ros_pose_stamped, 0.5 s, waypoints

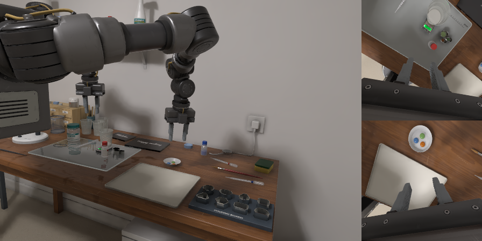R 608 -240 922, 7 9 -99, 77 -64 0, 46. L 505 151 988, 8 4 -100, 56 -83 1, 36. Base. Camera -191 -743 1209, 83 51 -22, 54 -84 6
right_pose: {position: {x: 0.6081, y: -0.2403, z: 0.9221}, orientation: {x: -0.905, y: -0.421, z: -0.052, w: 0.027}}
right_gripper: {position: 0.0461}
left_pose: {position: {x: 0.5050, y: 0.1512, z: 0.9876}, orientation: {x: -0.956, y: -0.291, z: -0.046, w: 0.009}}
left_gripper: {position: 0.0356}
base: {forward: 0.0000, left: 0.0000, turn_left: 0.000}

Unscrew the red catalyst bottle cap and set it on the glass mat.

right_pose: {position: {x: 0.6065, y: -0.1111, z: 0.8963}, orientation: {x: -0.702, y: -0.643, z: -0.222, w: 0.211}}
left_pose: {position: {x: 0.5346, y: 0.1337, z: 0.9261}, orientation: {x: -0.939, y: -0.343, z: -0.021, w: 0.003}}
base: {forward: 0.0000, left: 0.0000, turn_left: -0.001}
